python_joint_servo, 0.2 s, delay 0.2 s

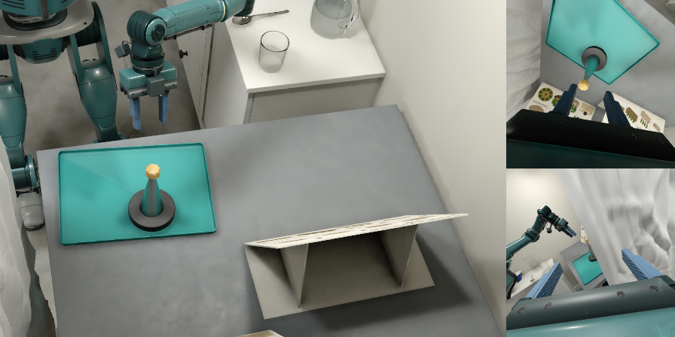R joints -14 41 47 122 -57 73 -35, 358 -324 290, 57 82 -7, 80 -57 -17, 110. L joints 95 40 -75 104 -101 92 -108, 517 146 260, 39 -7 -92, -14 98 -14, 50. Torso joints 385. Base. Camera 1453 -144 1530, -49 30 -82, 35 93 13
right.servo_j([-0.241, 0.716, 0.823, 2.137, -1.002, 1.279, -0.617])
right.gripper.move(0.110)
left.servo_j([1.650, 0.698, -1.313, 1.814, -1.768, 1.609, -1.886])
left.gripper.move(0.050)
torso.move(0.385)
base.move(0.000, 0.000, 0.000)

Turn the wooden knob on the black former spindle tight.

right.servo_j([-0.242, 0.716, 0.824, 2.138, -1.003, 1.279, -0.617])
left.servo_j([1.647, 0.722, -1.305, 1.862, -1.779, 1.599, -1.861])
